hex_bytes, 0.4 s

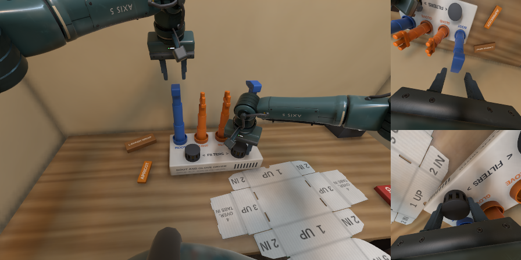R 162 459 428, 9 98 17, -90 1 43, 55. L -62 205 492, -3 93 36, -100 0 -10, 42. Base. Head -8 41. Camera 543, 0 65 76, 100 0 0

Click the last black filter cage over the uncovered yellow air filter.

7FA8007D580080080096C8008008008008008009D4800800800800800
